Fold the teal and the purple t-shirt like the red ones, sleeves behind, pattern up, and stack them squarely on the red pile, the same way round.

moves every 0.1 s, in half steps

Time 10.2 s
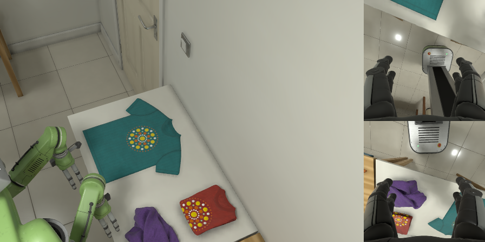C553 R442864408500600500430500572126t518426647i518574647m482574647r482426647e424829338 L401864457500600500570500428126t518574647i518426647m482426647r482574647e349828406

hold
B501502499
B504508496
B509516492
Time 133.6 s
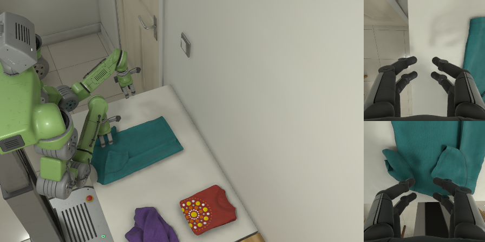C553 R428891519501600500543500410036t519474646i518526647m482526646r482474647e412846445 L450887594512599505543500410030t518523646i518477646m482477646r482523647e386846541

R472504547 L515494568
R470504546 L515496564502500496500
R474504541 L514494560503500495500
R478504534 L512496550
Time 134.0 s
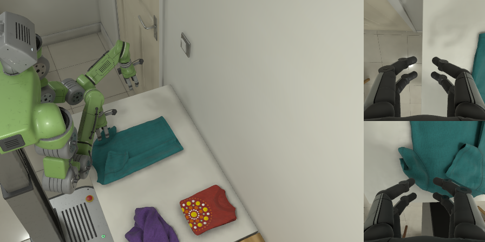C553 R422892529501600500543499410036t519474646i518526647m482526646r482474647e413846454 L454887608514599506543499410030t518523646i518477646m482477646r482523647e392844550

R481504527 L509496537503500497500
R484502521 L507496528503500497500
R490502513 L505498518
R495502506 L502498510
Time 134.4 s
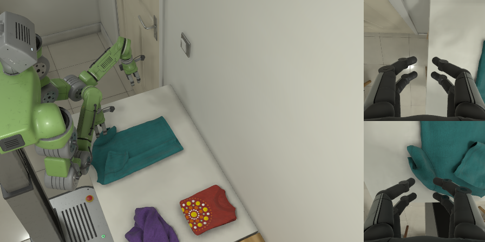C553 R419893534500600500543500410036t519474646i518526647m482526646r482474647e413846458 L456887614515599507543500410030t518523646i518477646m482477646r482523647e394842554

R497500501 L501496503
hold
L499498497
hold
R498500499
R498500504502500501500 L493498501
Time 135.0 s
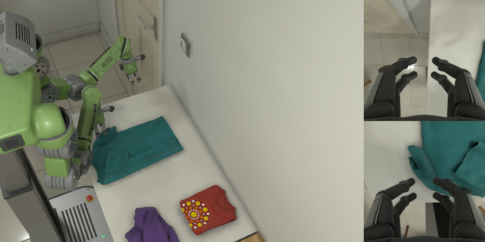C553 R419893534500600500543500410036t519474646i518526647m482526646r482474647e413846459 L456887614515599507543500410030t518523646i518477646m482477646r482523647e395842554

R499500511504500502500 L487498505
R501500522507500503500 L480498510
R501502531511500505500 L471498515
R502506538513500506500 L464498521
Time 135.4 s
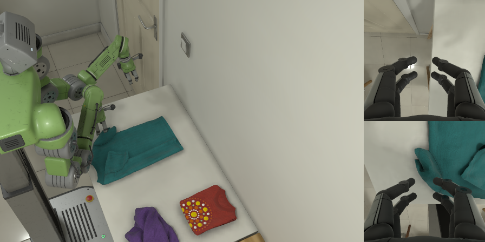C553 R419893539498600504543505410036t519474646i518526647m482526646r482474647e413847461 L452887616515599507543500410030t518523646i518477646m482477646r482523647e393842555

R502510543513500506500 L461498522
R502514543513500506500 L462498520
R501516536513500506500 L465498519
R502518529513500506500 L470498517
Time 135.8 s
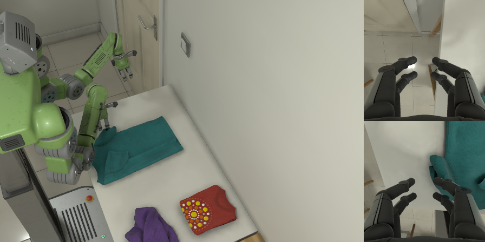C553 R420896548493599513543514411036t519474646i518526647m482526646r482474647e414848465 L444887622516599507543500410030t518523646i518477646m482477646r482523647e390842556

R501520522511500505500 L474498512
R501522516508500502500 L481498507
R502524510506500501500 L487498505
R500526504
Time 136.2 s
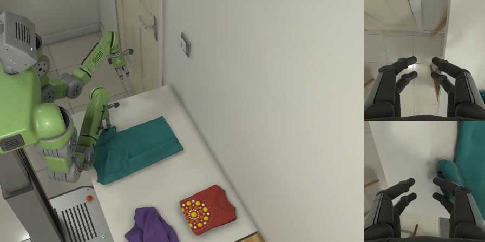C553 R420901553491598518542520412036t519474646i518526647m482526646r482474647e415849465 L440887624515599507543500410030t518523646i518477646m482477646r482523647e388842557

R500528500 L497496501
R500530496
R501526494
R502518492
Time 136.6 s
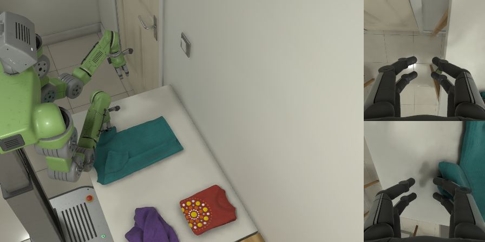C553 R420908553491598519542521412036t519474646i518526647m482526646r482474647e415851464 L440887624515599507543500410030t518523646i518477646m482477646r482523647e388842557

R501510494
R500504496
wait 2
Ri500501500
hold
L500498496
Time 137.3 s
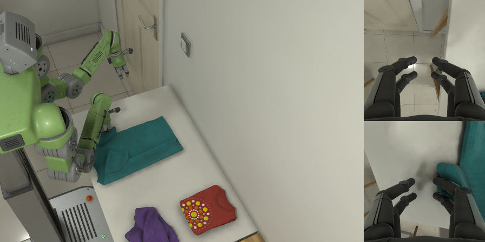C553 R421909552491598519542521412036t519474646i518526646m482526646r482474647e415851464 L440887624515599507543500410030t518523646i518477646m482477646r482523647e388842557

hold
hold
hold
R499496497
R500494496
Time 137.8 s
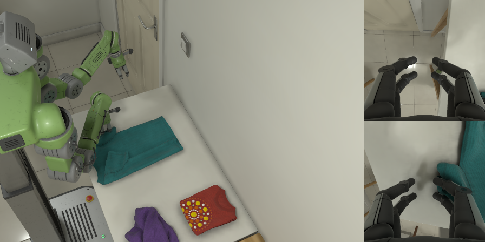C553 R421909552491598519542521412036t519474646i518526646m482526646r482474647e415851464 L440887624515599507543500410030t518523646i518477646m482477646r482523647e388842557

R503492495
R503494495
R501498494
R500504491
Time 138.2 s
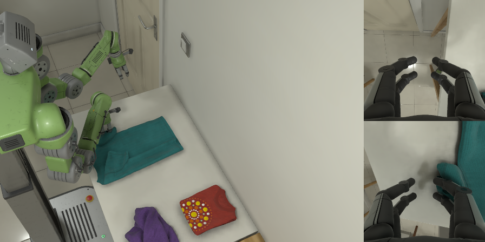C553 R421908551491598519542521412036t519474646i518526646m482526646r482474647e415851463 L440887624515599507543500410030t518523646i518477646m482477646r482523647e388842557

R499506493
R500506496
hold
hold
R497500497
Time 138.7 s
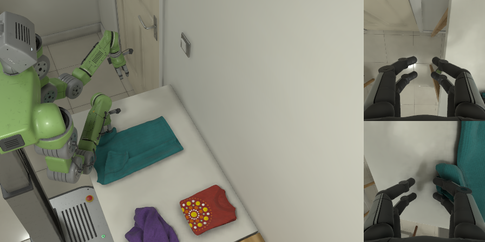C553 R421909551491598519542521412036t519474646i518526646m482526646r482474647e415851462 L440887624515599507543500410030t518523646i518477646m482477646r482523647e388842557

R494500499
R490500502
R485500504i500501501
R482500505
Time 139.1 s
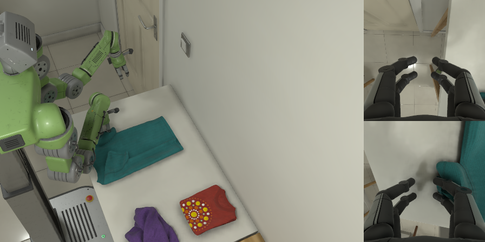C553 R419909551491598519542521412036t519474646i518526646m482526646r482474647e414851463 L440887624515599507543500410030t518523646i518477646m482477646r482523647e388842557

R480500506
R480500506
R480502506
R480500506
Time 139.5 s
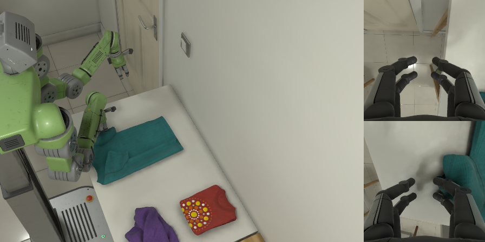C553 R415909553492598519542521412036t519474646i518526647m482526646r482474647e413851464 L440887624515599507543500410030t518523646i518477646m482477646r482523647e388842557

R478500505
R477500507
R480500506
R482500505
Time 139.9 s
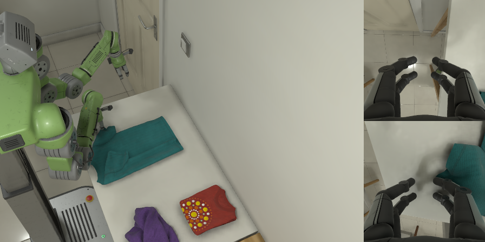C553 R411909555491598519542520412036t519474646i518526647m482526646r482474647e412851466 L440887624515599507543500410030t518523646i518477646m482477646r482523647e388842557

R484500506
R488500503
R493500501
hold
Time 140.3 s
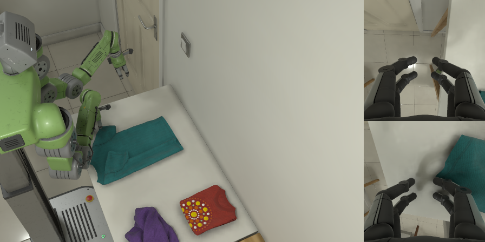C553 R409909556491598519542520412036t519474646i518526647m482526646r482474647e412850467 L440887624515599507543500410030t518523646i518477646m482477646r482523647e388842557

R498500499
hold
Ri500501500
hold
R499496497
R502492496498500499500
R506482496496500498500
